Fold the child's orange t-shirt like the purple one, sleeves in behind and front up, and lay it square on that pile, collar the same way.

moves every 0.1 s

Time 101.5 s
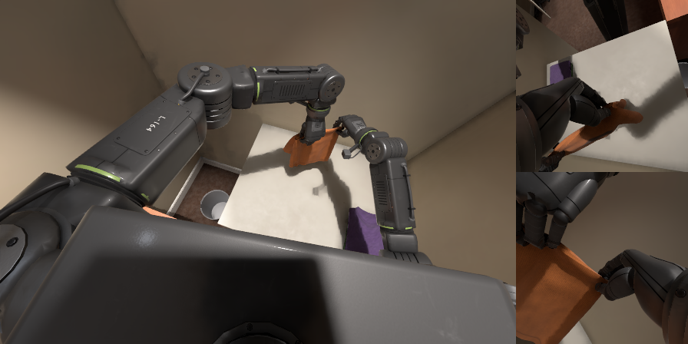C563 R570620352491589546483454587002t511536602i518550606m504552607r489543603l477544591e585614241 L538620345490588546482453586000t516462602i517449607m503452606r489458603l477457592e474556317

hold
R500499499
hold
R499499499
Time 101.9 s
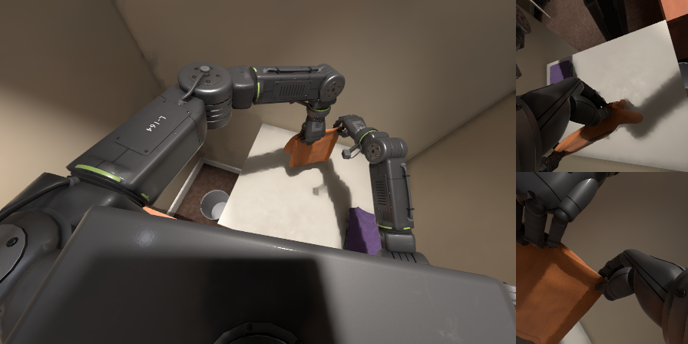C563 R570620352491589546483454587002t511536602i518550606m504552607r489543603l477544591e583615241 L538620345490588546482453586000t516462602i517449607m503452606r489458603l477457592e474556317

R498499500 L497499499
R496499501 L495499500 B499500498
R494499503500499500500 L494499502500499500500 B499499496
R491499505 L491499503 B498499493
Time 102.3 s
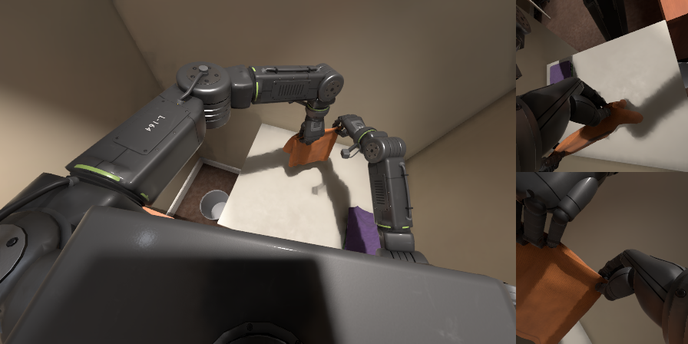C563 R569620352491589545483454587002t511536602i518550606m504552607r489543603l477544591e583615242 L537619346490588546482453586000t516462602i517449607m503452606r489458603l477457592e473556317

R489499507500498500500 L489499505500498500500 B497499491
R486499509500497500500 L486499506500497500500 B497499490
R483498510500497500500 L483499507500497500500 B497498488
R481499513500496500500 L481499509500496500500 B496498486
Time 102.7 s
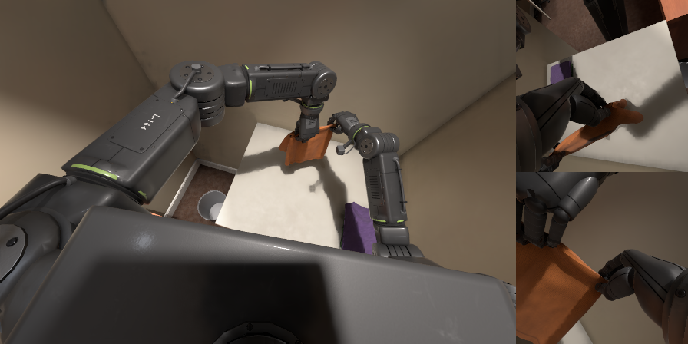C563 R565620356490589545480454586002t511536602i518550606m504552607r489543603l477544591e582615246 L533619348489588546480453586000t516462602i517449607m503452606r489458603l477457592e470556318

R479499515501496500500 L480500510500496500500 B495498484
R477499516501496500500 L478499510500496500500e483497504 B494498483
R474498516501495500500 L475499511501495500500e482496505 B494498481
R472498517500495500500 L473499512501495500500 B494497480
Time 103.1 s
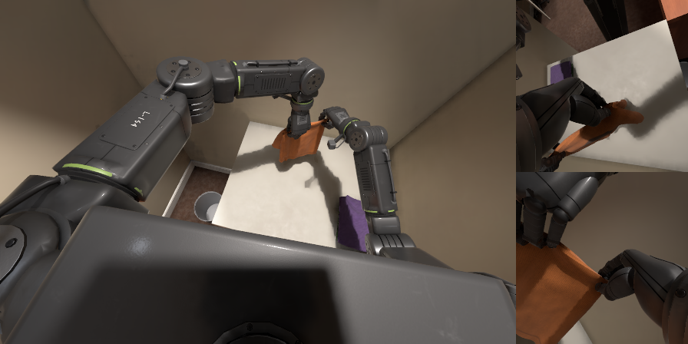C563 R557620361487588545476453585002t511536602i518550606m504552607r489543603l477544591e578614252 L526619352487588545475453585000t516462602i517449607m503452606r489458603l477457592e464555320

R469498518500495500500 L471499513500494500500 B494497479
R468499520500494500500 L470499514500494500500 B493497478
R467499520500494500500 L468499513500494500500 B493497476
R465499519500494500500 L467499512500494500500 B493497476
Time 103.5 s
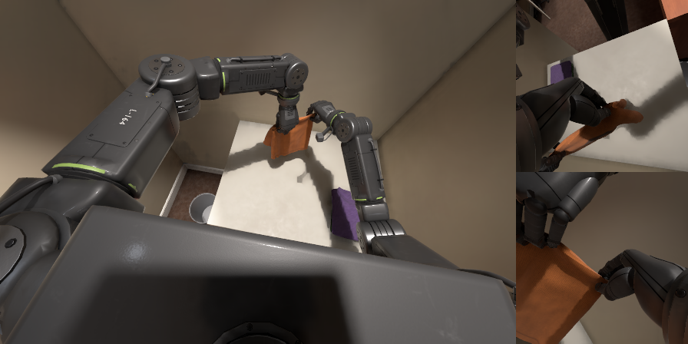C563 R547620368485589544470454584002t511536602i518550606m504552607r489543603l477544591e574613259 L516619356484588544470453583000t516462602i517449607m503452606r489458603l477457592e456555321

R465498518500494500500 L466499512500494500500 B493497476
R463498518501494500500 L466499512500494500500 B492497476
R463498518501493500500 L466499511500494500500e477497501 B492497475
R463499517501493500500 L466499510500493500500 B493497476
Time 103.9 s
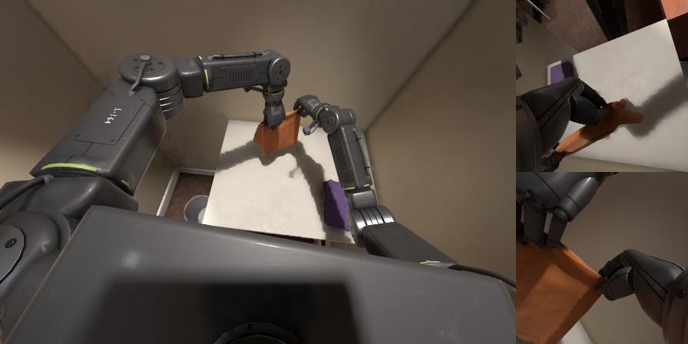C563 R537619374482589543465454581002t511536602i518550606m504552607r489543603l477544591e570610266 L507619360481588543465453581000t516462602i517449607m503452606r489458603l477457592e449555322

R463499516500494500500 L466499510500493500500 B493497476
R464499516500494500500 L466500510500494501500 B493497476
R465498515500494500500 L466500509500494501500 B493497477
R465498513500494500500 L468499507500494501500 B493497478
